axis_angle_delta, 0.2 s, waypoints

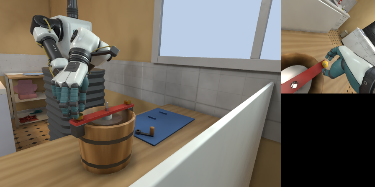R 585 -309 210, 0 0 -100, 60 -80 0, 38, tips 15 20 124, 24 74 126, 6 73 125, -10 40 66, -22 39 60. Base. Camera 986 -513 366, -62 75 -23, 76 65 4

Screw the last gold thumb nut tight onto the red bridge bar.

position: 0.0 0.1 0.7; rotation: -0.09 0.99 -0.08 0.1; thumb: 0.0 -0.1 0.0; index: 0.0 0.1 0.0; middle: 0.0 0.0 0.0; ring: 0.0 0.0 0.0; little: 0.0 0.0 0.0
base: 0.0 0.0 0.0
